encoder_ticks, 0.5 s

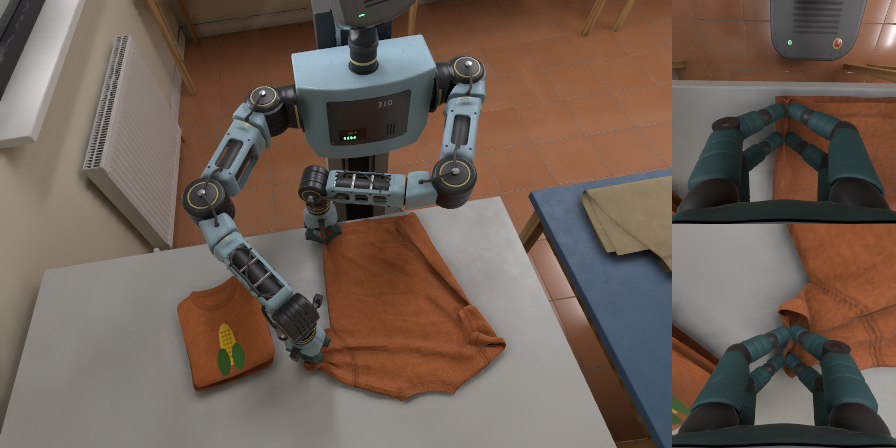R joints 85 37 -92 73 87 -84 -25, 567 -225 825, 0 0 -100, 49 87 0, 0, tips 18 0 129, 19 11 134, -19 8 133, -19 -6 132. L joints 79 -14 -95 94 79 -88 19, 261 -153 813, 0 1 -100, -1 100 1, 0, tips 19 10 128, 19 -5 126, -19 -8 127, -19 8 128. Torso joints 614. Base. Camera 829 -141 1753, -53 2 -84, 14 99 -6
3015,2469,999,2878,3043,1092,1766,0,18,0,129,19,11,134,-19,8,133,-19,-6,132,2948,1894,963,3115,2947,1043,2260,0,19,10,128,19,-5,126,-19,-8,127,-19,8,128,614,0,0,2048

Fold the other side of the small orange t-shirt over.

3015,2469,1000,2878,3043,1092,1766,0,18,24,112,19,-34,99,-19,-35,98,-19,35,98,2948,1906,963,3130,2946,1042,2264,0,19,-10,117,19,22,108,-19,21,107,-19,-23,107,614,0,0,2048
